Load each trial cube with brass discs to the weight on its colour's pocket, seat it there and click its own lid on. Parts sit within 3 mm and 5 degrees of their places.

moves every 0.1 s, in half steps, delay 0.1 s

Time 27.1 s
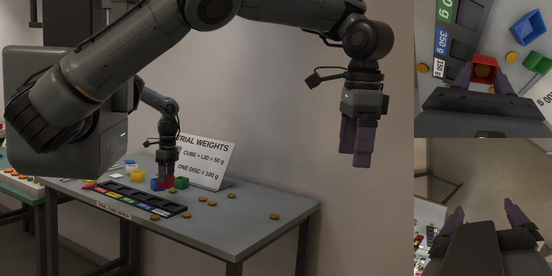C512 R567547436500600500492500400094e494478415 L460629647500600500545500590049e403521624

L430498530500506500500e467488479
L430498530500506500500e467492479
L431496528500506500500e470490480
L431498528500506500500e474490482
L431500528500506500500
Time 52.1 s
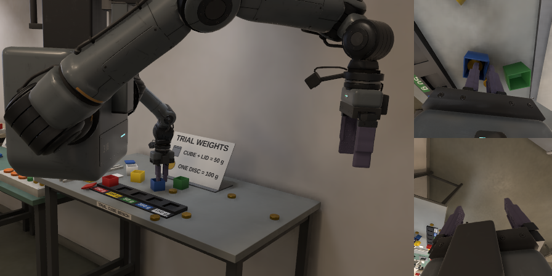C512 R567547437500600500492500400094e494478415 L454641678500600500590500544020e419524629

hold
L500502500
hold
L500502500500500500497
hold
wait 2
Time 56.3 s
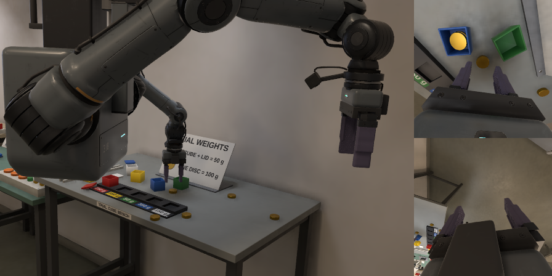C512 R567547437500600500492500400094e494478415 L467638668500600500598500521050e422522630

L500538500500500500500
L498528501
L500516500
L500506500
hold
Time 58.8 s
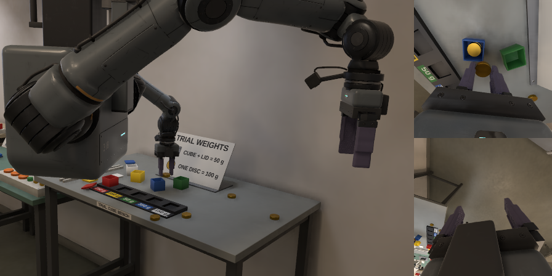C512 R567547437500600500492500400094e494478415 L457631673500600500593500537035e415519628

L471512514500490500500
L486512508
L495510504
hold
L500502500
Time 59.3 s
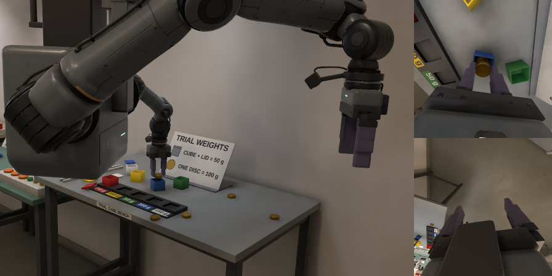C512 R567547437500600500492500400094e494478415 L450633676500600500590500544035e414519627

hold
hold
hold
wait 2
L500508500
L500514500
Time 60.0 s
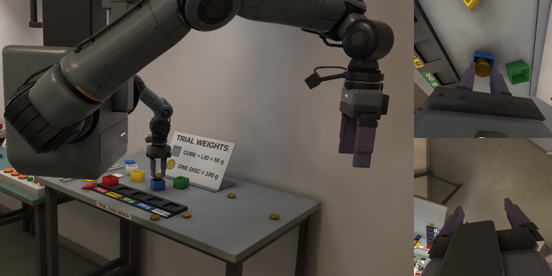C512 R567547437500600500492500400094e494478415 L450634676500600500590500544035e414520627

L502514499
L499512498500498500529
L498508501
L500504500e497508500
hold
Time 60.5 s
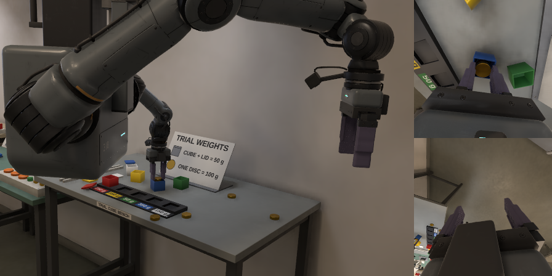C512 R567547437500600500492500400094e494478415 L450637676500600500589500545035e416521628

hold
hold
hold
hold
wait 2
L500516500
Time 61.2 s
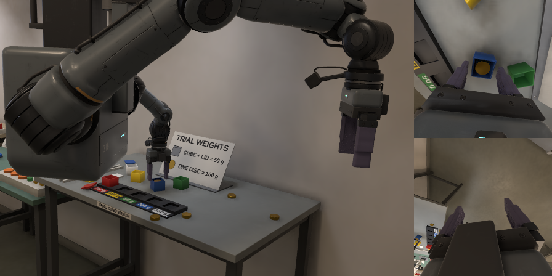C512 R567547437500600500492500400094e494478415 L450637676500600500589500545064e415522628

L500530500500502500500
L502526499
L500514500
L500506500
hold
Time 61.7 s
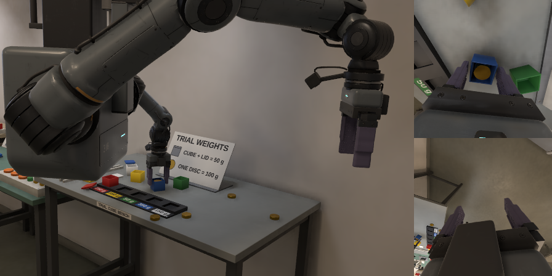C512 R567547437500600500492500400094e494478415 L450643676500600500590500544064e417524629

hold
L500500500500500500460
L500500500500500500460
L500500500500500500460
hold
L500500500500500500460
L500500500500500500490
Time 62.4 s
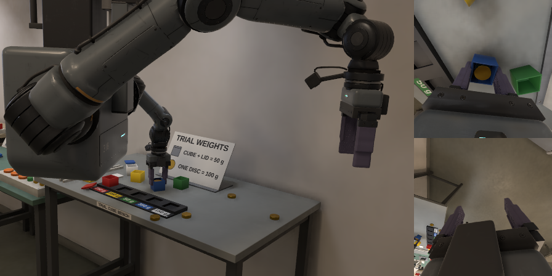C512 R567547437500600500492500400094e494478415 L450643676500600500590500544049e417524629

L500500500500500500490
L500500500500500500490
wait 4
L500486500
L500470497500498500500
L499454488500494500500
L501446474500490500500
L503454453500484500500
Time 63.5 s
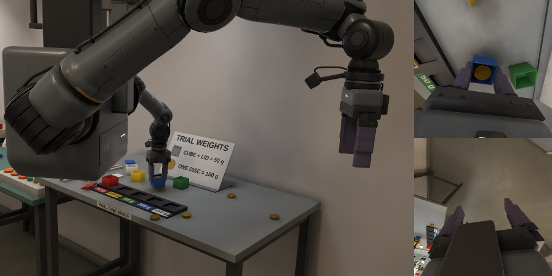C512 R567547437500600500492500400094e494478415 L450637675500600500589500546049e414521628

L504466438500480500500e449484478
L503478430500480500500
L504488428499480498500
L504496425499480498500
L504500425500480500500
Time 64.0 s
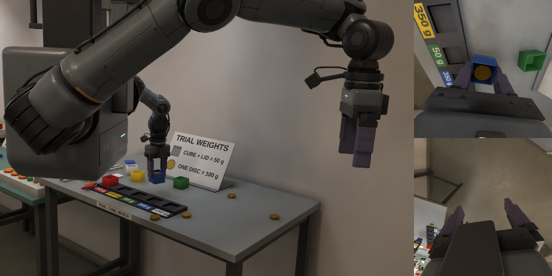C512 R567547437500600500492500400094e494478415 L451629658500600500579500561049e402516622

L504504425498480501500e473506487
L504506428497480500500
L504512438499482498500
L502520449500486500500
L501522464500490500500
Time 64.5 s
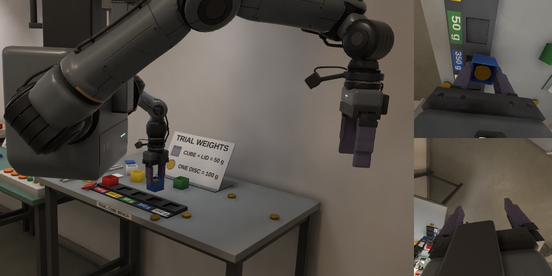C512 R567547437500600500492500400094e494478415 L452631638500600500566500575049e395517619

L503522480500492500500
L502516493
L500508500
L500502500
L500500500
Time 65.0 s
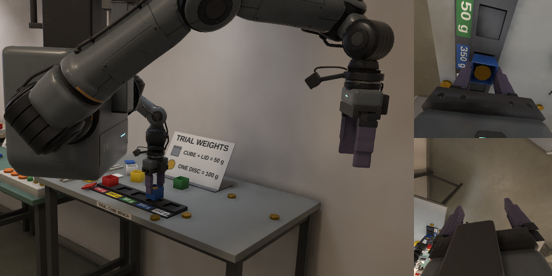C512 R567547437500600500492500400094e494478415 L452636633500600500562500579049e396519620

hold
hold
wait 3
L500504500
L500510500
L500514500
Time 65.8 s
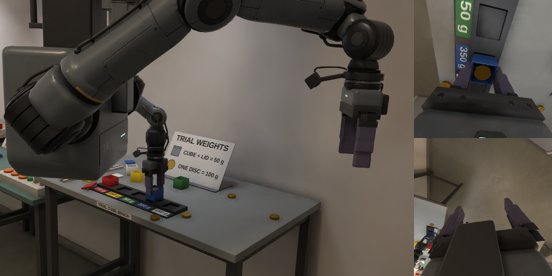C512 R567547437500600500492500400094e494478415 L452638632500600500562500579049e397520620

L500514500e505512504
L500514500e498512501
L500510500
L500504500
hold
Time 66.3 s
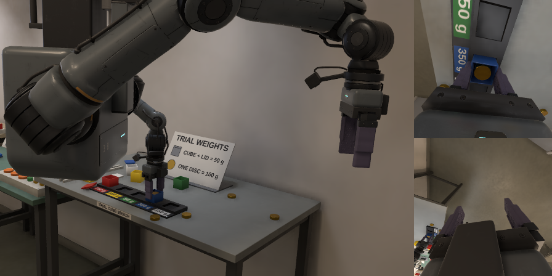C512 R567547437500600500492500400094e494478415 L452641632500600500562500579049e398522621

hold
L500498500
hold
hold
hold
L500500500500500500515
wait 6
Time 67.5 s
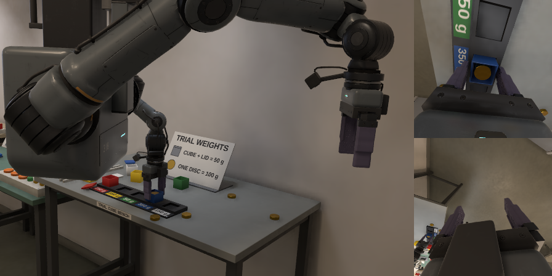C512 R567547437500600500492500400094e494478415 L452641632500600500562500579064e398522621

hold
L502482499
L508464494500498500500
L526460478500494500500
L547464460500492500486
L566474444500490500500e531512519
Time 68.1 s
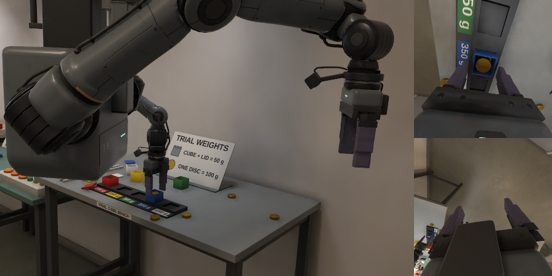C512 R567547437500600500492500400094e494478415 L454635630500600500560500580064e397520620

L575486437500490500500e550524528
L577496436500490500500e568528532
L574502435498490501500
L569506442499490498500
L558510450500490500500
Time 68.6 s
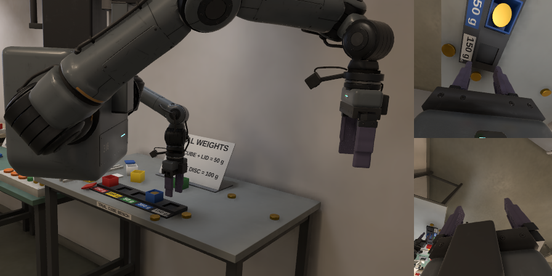C512 R567547437500600500492500400094e494478415 L474632613500600500552500585050e412525627

L543514461
L531516475500496500500
L515516486
L505512496
L500506500
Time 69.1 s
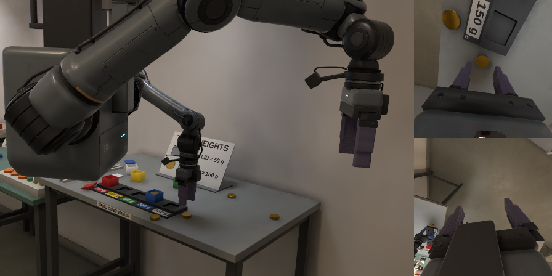C512 R567547437500600500492500400094e494478415 L484635604500600501547500588050e427529631

L500502500
hold
hold
hold
L500520500
L500540500
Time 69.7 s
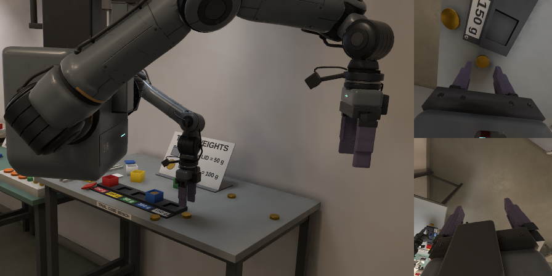C512 R567547437500600500492500400094e494478415 L484637604500600500547500588050e428529631

L499544498
L500538500
L498528501
L498516501
L500506500
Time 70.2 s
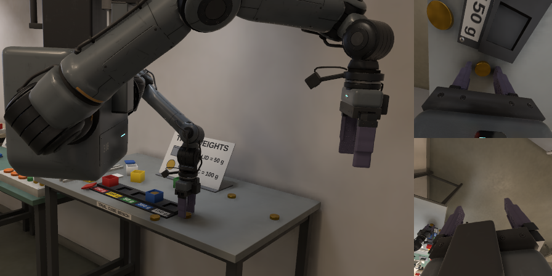C512 R567547437500600500492500400094e494478415 L484647604500600500547500588050e433531631

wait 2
L500500500500500500460
L500500500500500500460
L500500500500500500460
L500500500500500500460
L500500500500500500490
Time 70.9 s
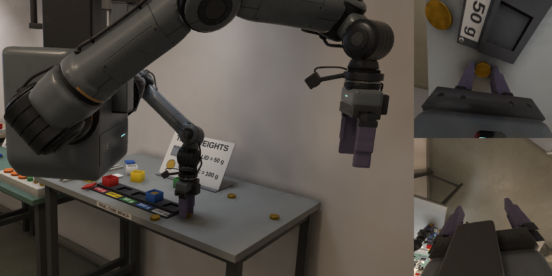C512 R567547437500600500492500400094e494478415 L484647604500600500547500588035e434531631

L500500500500500500490
L500500500500500500490
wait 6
L502500499
hold
hold
hold
L500480500
L498458504
L489442518e444488494
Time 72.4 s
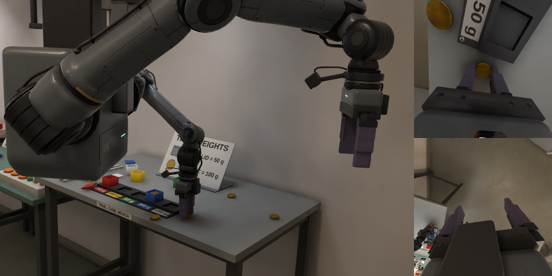C512 R567547437500600500492500400094e494478415 L485646603500600500547500588035e433531631

L479436535500498500500e430488490
L463444555e421482484
L454458572e420480479
L449474582498498501500
L447486586
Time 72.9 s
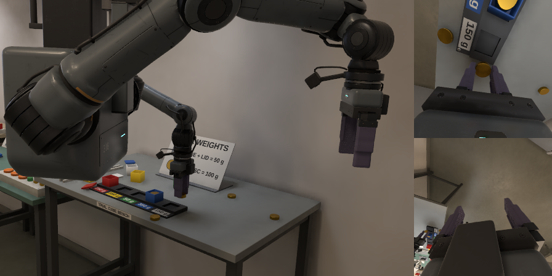C512 R567547437500600500492500400094e494478415 L477631615500600500547500588035e414526628

L447494586500498500500
L447498586502498499500e459488481
L445500588e465492483
L445500588e476492488
L447500586501498502500e488494494
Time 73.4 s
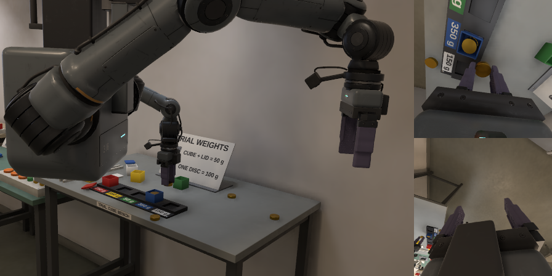C512 R567547437500600500492500400094e494478415 L463629639500600500545500589035e401522623

L447500586
L447500586500498500500
L445498588502498499500
L447498586502498499500
L446500585
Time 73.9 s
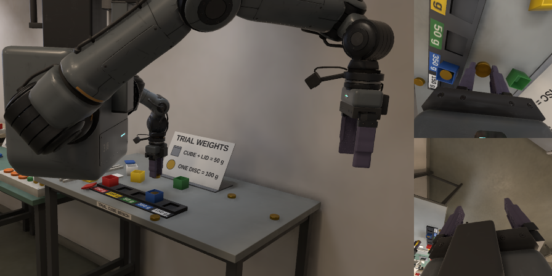C512 R567547437500600500492500400094e494478415 L448629664500600500544500590035e401520622

L447500586501498502500
L445500588
L447502586
L447506584500498500500
L455510573
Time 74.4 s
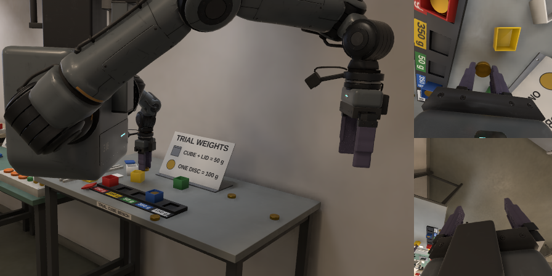C512 R567547437500600500492500400094e494478415 L433629688500600499543500590035e410522626

L464512559503498500500
L476514538
L487512522
L494510512
L498508504
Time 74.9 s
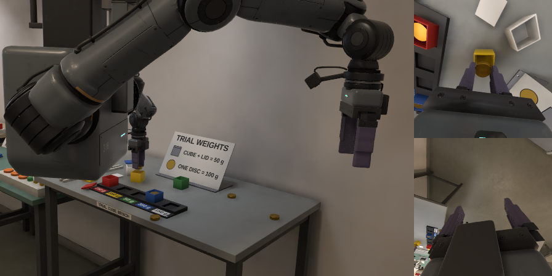C512 R567547437500600500492500400094e494478415 L425633702500600500541500591035e422531630

L500506500
hold
hold
hold
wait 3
L498508501
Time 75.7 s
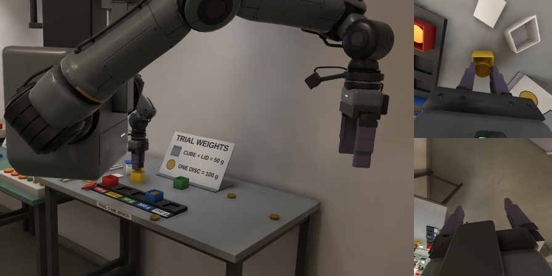C512 R567547437500600500492500400094e494478415 L424634702500600500541500591035e423532630

L498514501
L500516500
L500512500500500500515
L500508500
hold
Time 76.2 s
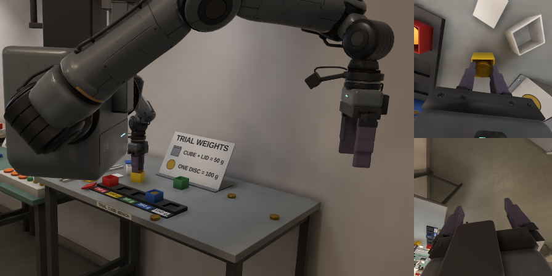C512 R567547437500600500492500400094e494478415 L424637702500600500541500591035e424534630

hold
hold
hold
hold
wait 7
L502488499
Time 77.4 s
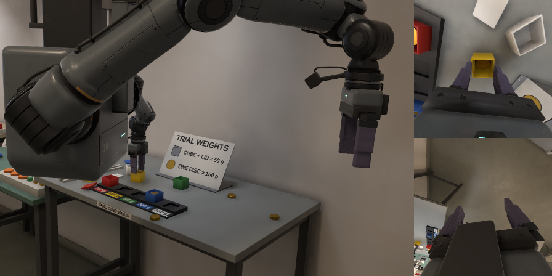C512 R567547437500600500492500400094e494478415 L424638702500600500541500591050e424534630

L508476494
L530476480
L555480464500498500500e471476494
L578486450
L590492443
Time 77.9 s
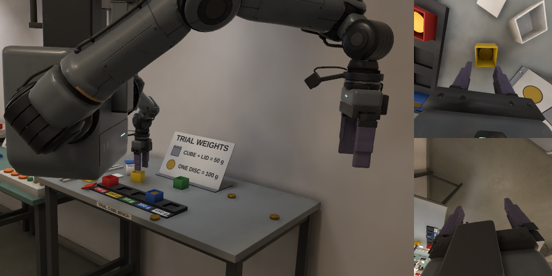C512 R567547437500600500492500400094e494478415 L431633698500600501541500591050e419529629

L593496441498498501500
L593498441
L593500441499498498500
L592502439499498498500
L592502439500498500500
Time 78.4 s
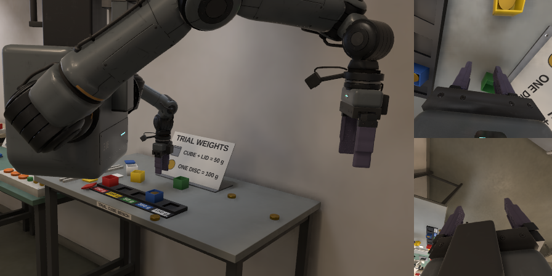C512 R567547437500600500492500400094e494477415 L456631681500600500539500592050e417526629

L595500440500498500500e525514507
L593500441e530518507
L592500442497498500500
L590500441
L593500441500498500500
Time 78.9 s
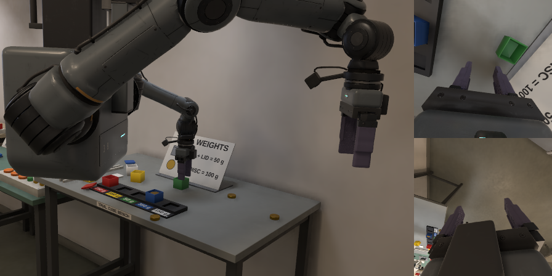C512 R567547437500600500492500400094e494478415 L481631665500600500537500593050e425529630

L593500441
L592500439500498500500
L592500439
L593500441500498500500
L593500441500496500500
